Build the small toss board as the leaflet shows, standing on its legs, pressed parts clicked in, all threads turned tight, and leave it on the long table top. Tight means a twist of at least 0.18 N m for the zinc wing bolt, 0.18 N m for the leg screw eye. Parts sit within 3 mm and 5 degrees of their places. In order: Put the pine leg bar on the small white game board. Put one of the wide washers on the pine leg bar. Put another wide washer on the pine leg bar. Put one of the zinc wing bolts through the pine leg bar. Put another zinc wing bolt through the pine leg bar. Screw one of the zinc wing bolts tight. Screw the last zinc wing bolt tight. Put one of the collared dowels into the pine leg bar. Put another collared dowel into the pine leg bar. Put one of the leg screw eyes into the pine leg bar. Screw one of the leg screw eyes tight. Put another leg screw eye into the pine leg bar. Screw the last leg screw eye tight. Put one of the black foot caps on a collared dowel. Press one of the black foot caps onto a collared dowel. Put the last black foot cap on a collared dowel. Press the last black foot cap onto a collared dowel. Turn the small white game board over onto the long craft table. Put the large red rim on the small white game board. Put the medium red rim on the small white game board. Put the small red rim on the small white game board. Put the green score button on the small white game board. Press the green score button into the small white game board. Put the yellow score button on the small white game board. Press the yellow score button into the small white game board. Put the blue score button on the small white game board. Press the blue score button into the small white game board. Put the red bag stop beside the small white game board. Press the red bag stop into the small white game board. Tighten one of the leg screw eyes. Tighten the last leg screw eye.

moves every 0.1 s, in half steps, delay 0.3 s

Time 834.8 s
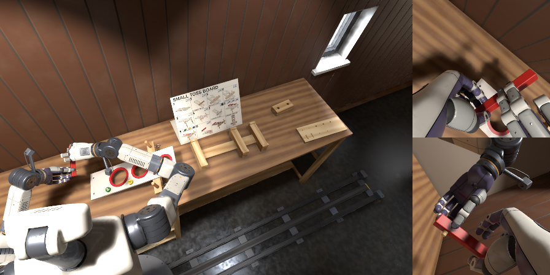C557 R365770399436571530425450457038t515520625i523573625m506574626r490540566l479539560e490769378 L363778386576551541564429470011t515466624i520440625m504440625r487441621l473443609e325785294

R561524512492502469500t500506500i500494501m500494500 L494508502513520508500
R567554525489502457500t500506499i500498500m500497499r500500499l500501499 L497524509524538515500
R570572533487504451500t499503500i500496500m500497500r500501500 L500534514535552520500
R572580536487506448500t500504499i500496499m500496499 L502540518540560524500
R575580537486504447500t501509497i499493498m500494498r500500498l501500498 L505542518544564526500
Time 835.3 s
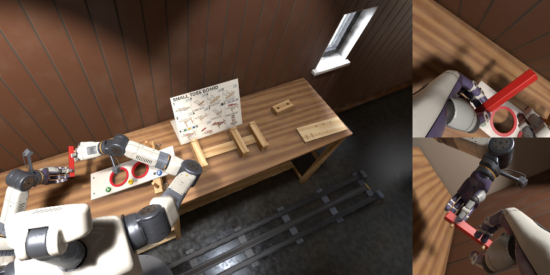C557 R378770398448581528418461459021t516529625i523565626m506565626r490540566l479539560e498763379 L362779385577552536563434460011t515466624i520440625m504440625r487441621l473443609e323784292

R575582537487504444500t500502499i500498499m500498499r500499500l500500501 L505542518544566526500
R573582538488504446500t500506498i500497499m500497499r500500499l500500499 L505542518544564526500
R572584536486506447500t499496501i501502501m500501501r500500501l500500501 L503542519544564526500
R571582535487506448500t500503500i500499500m500498500r500500499l501500499 L505542518544564526500
R560572530490504456500t501509498i499496499m500495499r500500497l501500497 L507540517544564526500
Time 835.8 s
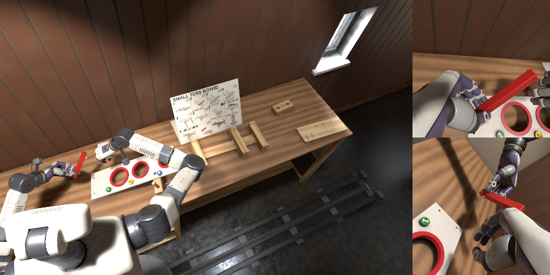C557 R399791407491598518406498465009t516536623i523560624m506560624r490540565l479539559e501757382 L363789389579561512537469413011t514466624i520440625m504440625r487441622l473443609e319784285

R546560522493502468500t500499501i500500501m500501500r500500501l500500501e481496508 L508540516543564525500
R529548515496502483500t499494502i501503501m500504501e491498504 L508540516544564526500
R516536506498500494500i501504501r500500502l500500502e496506498 L508540516544564526500
R508528502r500500501l500500501e501510494 L508542516544564526500
R506522501 L508540516544564526500
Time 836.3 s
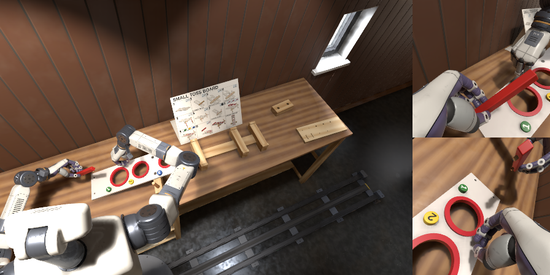C557 R416810414528596508410529468004t516539623i523559625m506558624r490540564l479539558e496755385 L364801393565576496484509402011t514466624i520440625m504440625r487441622l473443609e318781290

R503518501 L509542513542564527500
R501514502 L509542513542564527500
R503516501 L509542513541564526500
R506518501 L507542514540560524500
Rt500501500 L509544513527544518500
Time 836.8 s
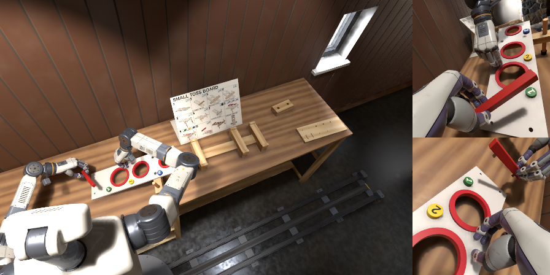C557 R417815415529595508410530467014t515532624i524561625m506561625r490540566l478539560e495756384 L365812397543590497431531435011t514466624i520440625m504440625r487441622l473443609e323779303

L509542511511528509500t499482493i501511496m500504498r501504499
Rt500502500 L508534509502514503500
L506522508498506501500
L503512505
Rt500503500i500500501 Li499509497
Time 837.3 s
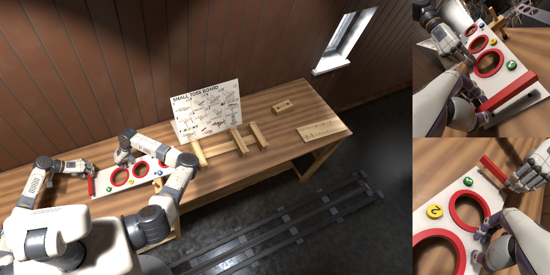C557 R417815415529595509410531468015t515531624i524561625m506561625r490540566l478539560e495756384 L367823399530595505408530476011t514466624i521440625m504440625r487441622l473443609e330775314

hold
L499502503
hold
R507518503t500504499
Ri500502500 L501502504
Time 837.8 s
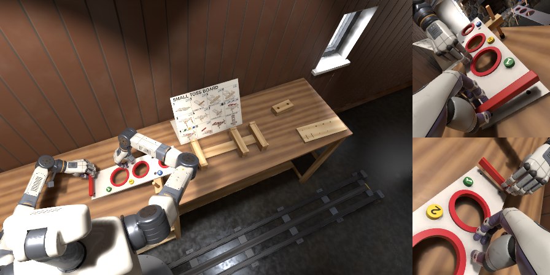C557 R417815415529595509410530467015t515531625i524560626m506561625r490540566l478539560e495756384 L367824400530595504407530477011t514466624i522440625m504440625r487441622l473443609e332774317

L500504507
Rt500505499 Lt500481494i499510497m500504499
hold
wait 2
L502504503501504502500
Rt500505499 L502510503499506503500
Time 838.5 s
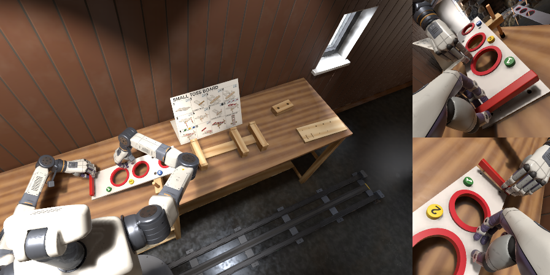C557 R417815415529595509410530467015t515531625i524561625m506561625r490540566l478539560e495756384 L367825400530595503407530477011t515466624i522440625m504440625r487441622l473443609e332774317

L502514503501508504500
L502514503501508504500
Rt501506498 L502512503
L502510503
L502508503
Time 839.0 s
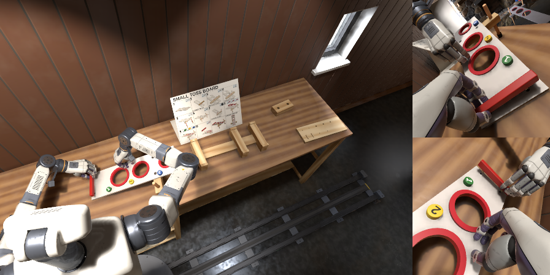C557 R417815415529595509410530467015t515531625i524561625m506561625r490540566l478539560e495756384 L368826400528596503406528480011t515466625i522440625m504440625r487441622l473443609e333773319

Ri500503501 L502506503
Rt500500501m500501501
Rt499499501i500505501
Rt499497501
Rt499495502i501505502
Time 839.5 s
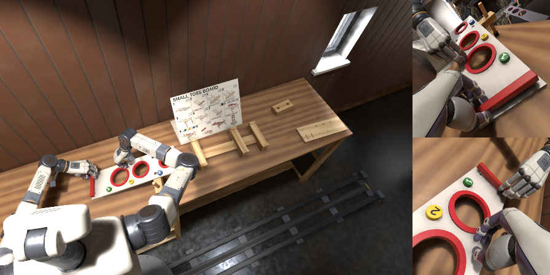C557 R417816414528596508410530467008t516537623i523559624m506561625r490540566l478539560e495757384 L368828400527596503405527482011t515466625i522440625m504440625r487441622l473443609e334773320

Rt499494502i501505502
Rt499493502
Rt498492502i501506502
Rt498491502m500502501 L501502502501500502500
Rt498490502 L501502502504500502500
Rt498490502i501507502 L501504502506498501500
Rt498489502 L501504502506498501500
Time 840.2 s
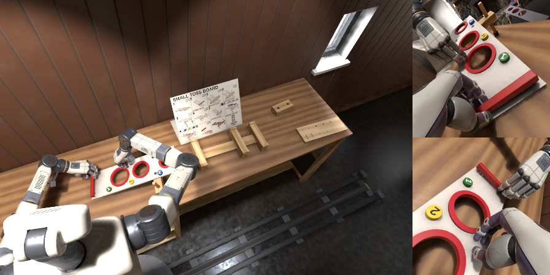C557 R417816414528596508410529467008t516537624i523560625m506561625r490540566l478539560e495757384 L368828400527596503405527482011t515466625i522440625m504440625r487441622l473443609e334773320

Ri501508502 Lt501481493i499511496r501505498
Rt498489501 L501504502503498501500
hold
Rt498490501i502508501
L501502502
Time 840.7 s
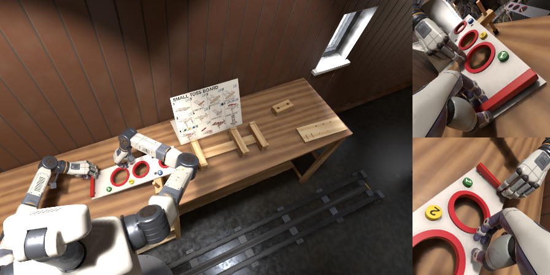C557 R417815414528596508410530467012t515534624i523560625m506562626r490540566l478539560e495757384 L368828400526596507405527482011t515466625i522440625m504440625r488441622l473443609e333774318

hold
Rt500502500i500499500m500498499
Rt501511498i499494499m500494498r500500497l501500498
Rt502517495i498491498m500492497
Rr500500497l501500497 L501502502502500499500
Rt501508497i499496498m500498499r500500497l501500497 L501500502503498498500
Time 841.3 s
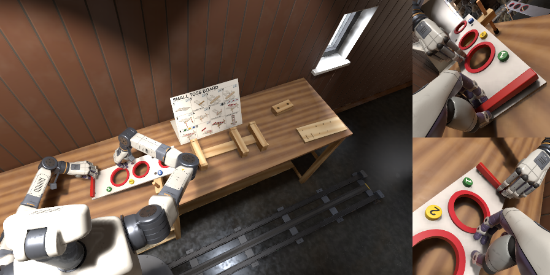C557 R417816415529595508410530467017t515530624i524562625m506562625r490540566l478539560e495757384 L368829400526596508405527482011t515466625i522440625m504440625r488441622l473443609e333775317

Rt498488504i501506502m500507503r500500502l500500502 L498500501503496498500
Ri501508502r500501503l500500502 L498500501504496499500
Ri502508503 L500500500504498499500
Rt499493502i502508502m500504501r500500502l500500501 L500502500503498498500
Rt499492502i502508502m500504501 L499502503503500498500
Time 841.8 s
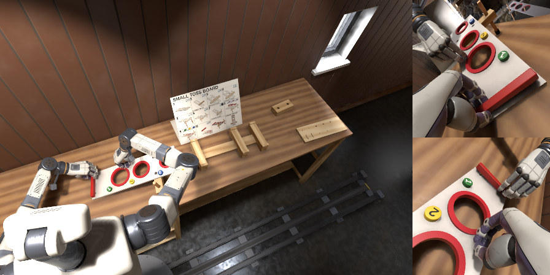C557 R417816414528596508410529467000t516543621i523556623m506556623r490540562l479539556e495757384 L368828400527596510406529481011t515466625i522440625m504440625r488441622l473443609e333776315

Rt499491502i501509502l500500501 L499500503502500499500
Rt499491502m500503501
Rt499490502i501508502
R499502503500500500500
Rt499490502i501508502
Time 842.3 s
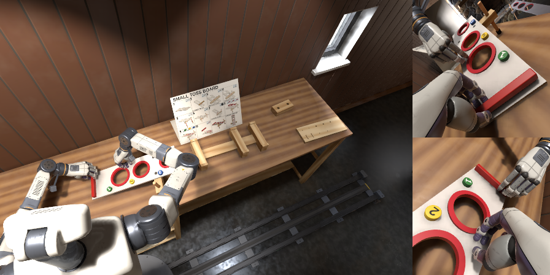C557 R417816415528596508410530467008t515536623i524560624m506561625r490540566l479539559e495757384 L368828400528595513407530481011t515466625i522440625m504440625r488441621l473443609e332777314

Rt499492502i501507502
Rt499496501m500499500
Ri501505502
Rt500498501
R503510501t500499501i501504501m500499500 L500500500500502500500
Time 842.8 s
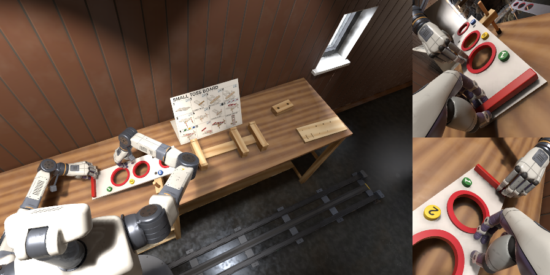C557 R417815415528596508410530467019t515528625i524563626m506563626r490540566l479539559e495757384 L369828400528595513407530481011t515466625i522440625m504440625r488441622l473443609e332777313

R506516501497502499500t500501500i501504501
R507518500 Lr500503499
Rt500502499i501503500 L500502500500498500500
R507518500t500503500i500502500
Rt500504500 L499502503498496501500
R507518500500500500500t500504499i500501500 L499502503497494499500
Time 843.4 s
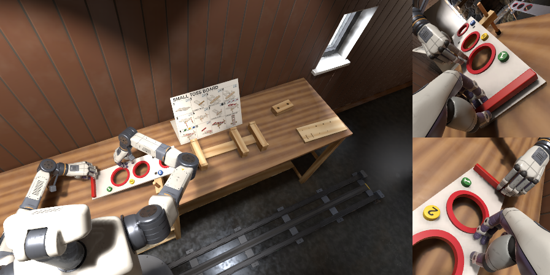C557 R417815415529596508410530468019t515528625i524563627m506561625r490540566l479539559e495757384 L368828400528595513406530482011t515466625i522440625m504440625r488441621l473443609e332777314

Rt500505499 L501502502497494499500
hold
Rt500506499i500499500
L499504503500502500500
Rt500507499 L499502503500504500500
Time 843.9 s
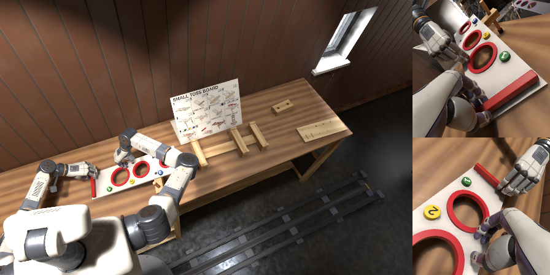C557 R417815415529595508410530468018t515529625i524564626m506561625r490540566l479539559e495757384 L368828400528595513407530478011t515466625i522440625m504440625r488441622l473443609e332778312

Rt500508498i500498499 L499504503
L501504502503502501500
Rt501509498i500497499 L501504502
L499504503500500500500
Rt501509498i500496499
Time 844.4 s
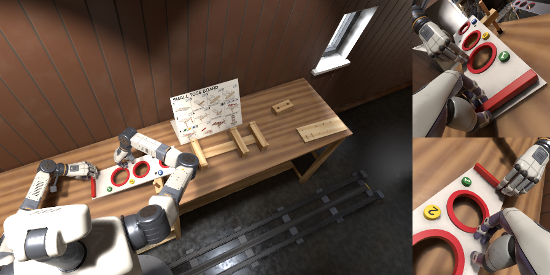C557 R417815415529595508410530468018t515529625i524564626m506561625r490540566l479539559e495757384 L368828400528595513407530480011t515466625i522440625m504440625r488441622l473443609e332778313

Rt501510498
Ri499495499
Rt501509498 Lt501488496i499508497m500503498r500502499
Ri499495499 Lt500497499i500502499m500501499r500501500
Lt500502500i500499500m500498500r500498500l500498500
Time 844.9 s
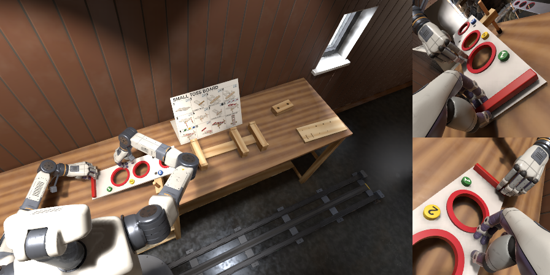C557 R417815415529595508410530468016t515531625i524564626m506561625r490540566l479539559e495757384 L369829400528595514407530480011t515466625i522440625m504440625r488441622l473443609e332778313

Rt500497500 Lt500503500i500496500m500496500r500496500l500496500
R509514503t500494501 Lt500507500i500494500m500493500r500494500l499491500
Rt500493502m501502501 Lt500510500i500489500m500491500r500490500l499487500
Lt500508500i500493500m500494500l500490500
Rt500495502i500499500 Lt500504500i499497500l501494500
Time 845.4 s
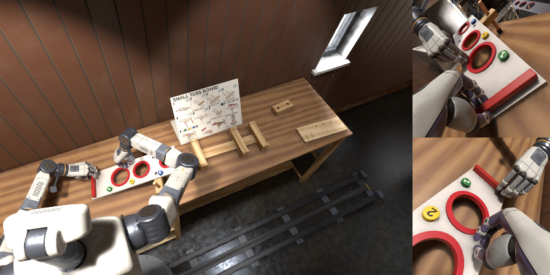C557 R416816415528596508410529468006t516539623i524560625m506560625r490540566l479539559e495757384 L368829400528595514407530480015t515468625i522437625m503438625r488439622l472441609e332778313

Rt499494502m500503501 Lm501500500r500499500
Rt499493502i500500499
Rt499492502i499500500 Li500501500l500499500
Rt499491502
Rt499490502i500502501
hold
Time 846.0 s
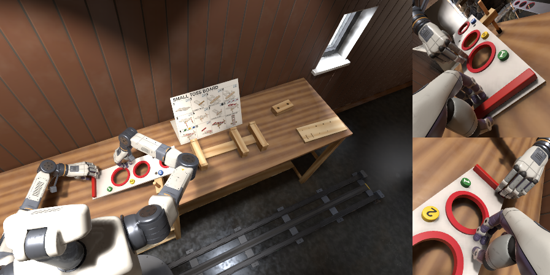C557 R416816415528596508410529468008t516537624i524559625m507561625r490540566l479539559e495757384 L368829400528595514407530480033t515477625i521429625m504430625r488429622l473428609e332778313

Rt499489502 L501500502
Rt498488502
Rt498488502i501502500
Rt498488502
Rt498488502i501503501
L499498503
Ri501504501 L498492501
Rt498489502 L497482499
Ri501505501m499502501 L499478496497496499500
L509482489492486498500
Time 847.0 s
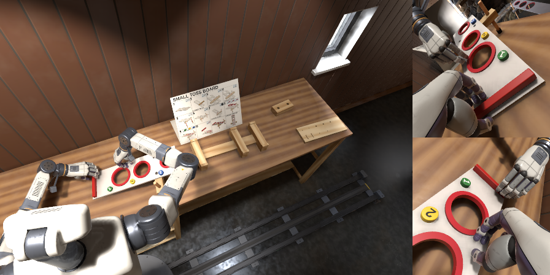C557 R416816415528596508410529468013t515533624i524559625m506562625r490540566l479539559e495757384 L368828400528595514407530480032t515477625i521430625m504430625r488429622l472427609e332778313

Ri501505502 L521488484488478496500
Ri501506502m500501500 L530492480485472496500
L533496481485470496500
Rt498491502m501500500 L529498483488476496500
Ri501507502m501499500 L519500490491484497500
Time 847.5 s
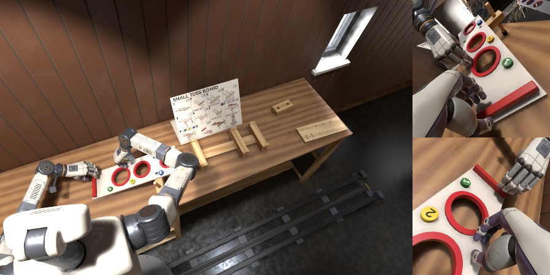C557 R416816415528596508410529468014t515531624i524560625m506562626r490540566l479539559e495757384 L370824397528595512409530471032t515477625i521430625m504430625r488429622l472427609e329780308

Rt498492502 L509500496
Rm500499500
Ri501507501
Ri501508501
hold
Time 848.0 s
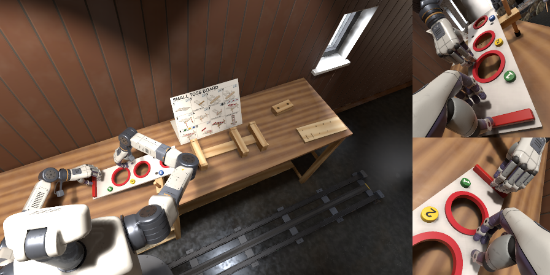C557 R417816415528596508410530468014t515532625i524560625m507562626r490540566l479539559e495757384 L376823393529595508417529453032t515477625i521430625m504430625r488429622l472427609e329784301

Rt498492501 L503504505
L506508508
L507512507
Ri501508502 L506514506
L502516503
L501520502
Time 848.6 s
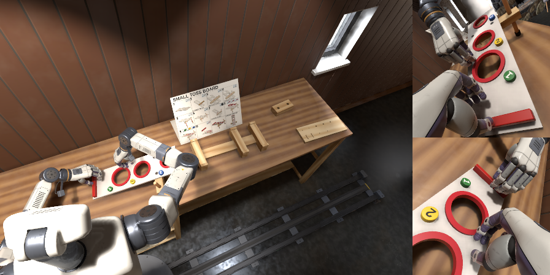C557 R417816415529595508410530468014t515532625i523561625m506562626r490540566l479539559e495757384 L376824393529595508417529453032t515477625i521430625m504430625r488429622l472427609e329784301

Rt498493501 L503524501t499499500
Ri502508502 L504526502
L504526502
L506526501t498502500
Rt498495500i502509502 Lt497502500
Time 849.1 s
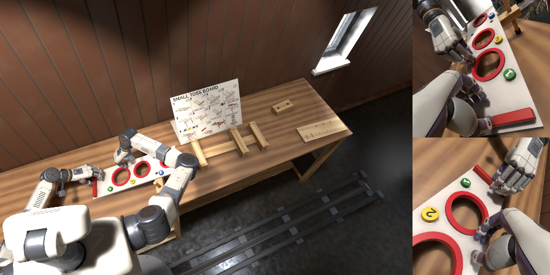C557 R417816415528596508410530468015t515531625i523561625m506562626r490540566l479539559e495757384 L376825394529595508417529453031t516475624i521430625m504430625r488429622l472427609e330784302

Lt496503501
hold
Rt499498500
Rt500499500i502509502 Lt495503501
Rt500500501 Lt495504501
R504514502t501501500 L504524499
R503508501t501501500i502509502 L504518499t494504501
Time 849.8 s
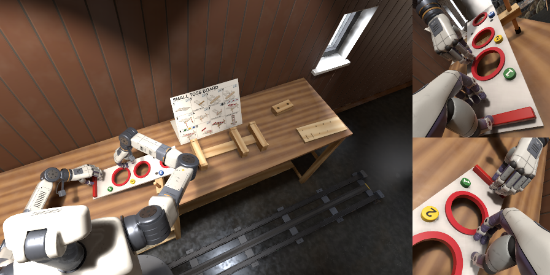C557 R417816415528596508410529468018t514528624i524561625m506562626r490540566l479539559e495757384 L376825394528596508417528452030t517475624i521430625m504430625r488429622l472427609e330784302

R499498498t501501500 L504510502
R493480497t501502500 L502496503t495505501
R495460496499502503500t501503500 L498484504
R509442496502508506500i501504501 L496476501502500499500t497502500
R532430498501512509500t500501500i499494499 L497476499t502498500
R557418499499518513500i498492499 L502486499t503497500
R575412501498522516500i498493498 L506494501500498500500t503497500
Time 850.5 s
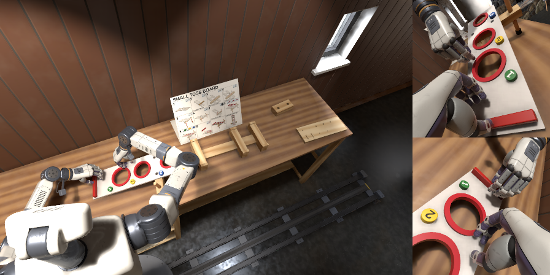C557 R416812415528596507410529469019t515531625i525569627m506562626r490540566l479539559e496756385 L376824394528596507417528453035t512480625i521430625m504430625r488429622l472427609e330784302

R580412502497524517500 L518496502497496499500
R580410502497524517500 L538494503497492499500t501493499i500505500m500504500r500505500l500505500
R578410501497524517500 L570490509494484499500
R579410500498524516500 L598488510494478499500t501494500i500505500m500505500r500505500l500505500
R579412500499524517500 L613484511493476497500t500496500i500505500m500505500r500505500l500505500
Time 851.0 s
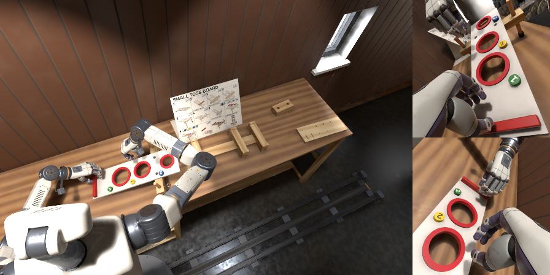C557 R430791414518598504403518484014t515532625i523561625m506562626r490540566l479539559e515747379 L377820395529596507417528451032t514477625i521430625m504430625r488429622l472427609e329783302

R572420500498520516500 L606484511493476497500t500497500m500505500
R553440501498516511500 L580488509494482499500t500497499m500501500
R532462501497510507500 L551494505497488499500t500499500m500501500
R513484501 L521498503t500496499i500503499m500501500
L506500501t501490497i500506498m500503499
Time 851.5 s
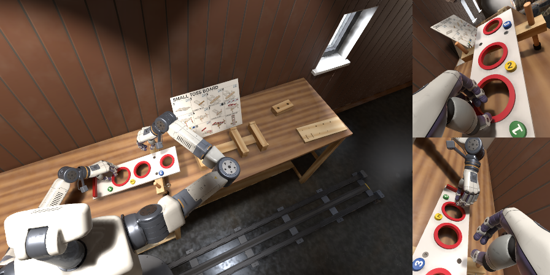C557 R450768414503600501400503504014t515532625i523561625m506562626r490540566l479539559e535732366 L401816397529595507428526436017t515469624i521438625m504437625r488437622l472435609e339787304

R500502500500500500500 Lt500499500i500501500m499500500
Lt500503501i500497501
Li500496501m500499501
R500500500 L500500500
hold
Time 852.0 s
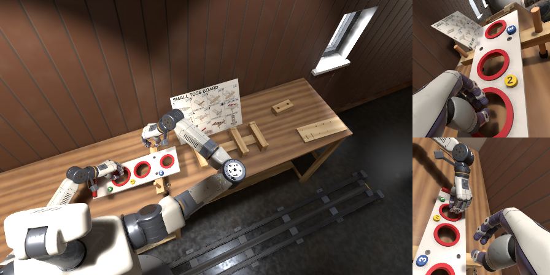C557 R454763414500600500400500509014t515532625i523561625m506562626r490540566l479539559e539728363 L407816398529596507432526432006t516462622i521442624m504439625r488438622l472436609e343788305

hold
L501500497
hold
L499500498
hold
hold
